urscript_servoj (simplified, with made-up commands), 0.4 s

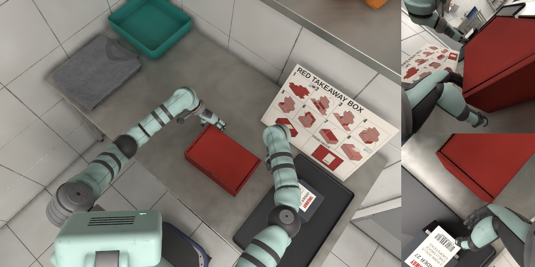R joints 88 28 -81 47 121 -116 -4, 579 -206 102, -18 -80 -57, 6 57 -82, 29, tips 13 18 105, 17 60 105, 3 60 105. L joints 54 23 -14 61 97 -91 -31, 610 118 60, 4 -13 -99, -28 95 -14, 72, tips 13 3 104, 17 -82 105, 3 -81 105. Torso joints 240. Base. Camera 154 -128 1185, 33 22 -92, 57 -82 1
right: servoj([1.5397, 0.4968, -1.4127, 0.8263, 2.1073, -2.0265, -0.0759])
right: rq_move(163)
right: set_thumb([0.013, 0.018, 0.105])
right: set_index([0.017, 0.060, 0.105])
right: set_middle([0.003, 0.060, 0.105])
left: servoj([0.9506, 0.3946, -0.2511, 1.0572, 1.6845, -1.5944, -0.5391])
left: rq_move(26)
left: set_thumb([0.013, 0.003, 0.104])
left: set_index([0.017, -0.082, 0.105])
left: set_middle([0.003, -0.081, 0.105])
set_torso([0.240])
set_base([0.000, 0.000, 0.0000])

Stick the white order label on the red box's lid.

right: servoj([1.4887, 0.5687, -1.4129, 0.9151, 2.0615, -1.9789, -0.0856])
right: rq_move(187)
right: set_thumb([0.013, 0.025, 0.104])
right: set_index([0.017, 0.057, 0.105])
right: set_middle([0.003, 0.058, 0.105])
left: rq_move(25)
left: set_middle([0.003, -0.082, 0.105])
set_base([0.000, 0.000, -0.0002])
